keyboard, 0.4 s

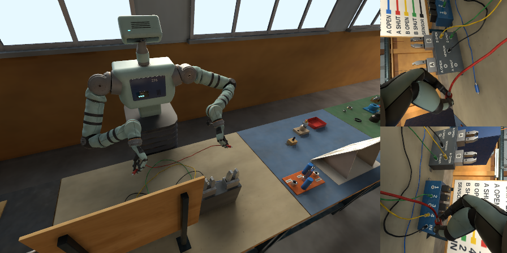R -229 688 491, -33 76 -56, 85 -2 -53, 3, tips 12 28 104, 13 49 105, 6 38 53. L 228 691 670, 64 75 -20, 28 1 96, 2, tips 13 -29 104, 13 -50 104, 6 -38 53. Base. Camera 863, 2 64 77, 100 -3 0

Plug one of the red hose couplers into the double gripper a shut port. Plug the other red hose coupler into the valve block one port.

R> d76 r16 s43 q17 x3 L> a19 r17 s79 e16 x2
